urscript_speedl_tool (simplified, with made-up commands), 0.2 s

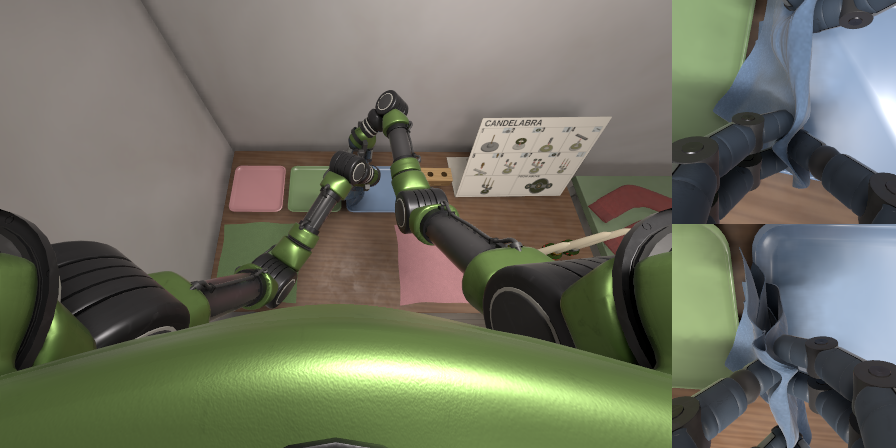R 78 763 528, -7 98 -19, 99 9 10, 0, tips 0 -8 144, 12 3 145, -12 4 147. L 79 763 441, -10 95 29, 99 7 10, 0, tips 0 9 144, 12 -3 147, -12 -2 146. Base. Head 0 69. Camera 882, 0 93 36, 100 0 0

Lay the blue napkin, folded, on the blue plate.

right: speedl(in_tool([0.000, 0.063, 0.035, -0.07, -0.02, -0.01]), a=5)
right: rq_move(255)
right: set_thumb([0.000, 0.000, 0.000])
right: set_index([0.000, 0.000, 0.000])
right: set_middle([0.000, 0.000, 0.000])
left: speedl(in_tool([-0.012, 0.064, 0.033, -0.05, -0.04, -0.05]), a=5)
left: rq_move(255)
left: set_thumb([0.000, 0.000, 0.000])
left: set_index([0.000, 0.000, 0.000])
left: set_middle([0.000, 0.000, 0.000])
set_base([0.000, 0.000, 0.00])
set_head([0.00, 0.00])
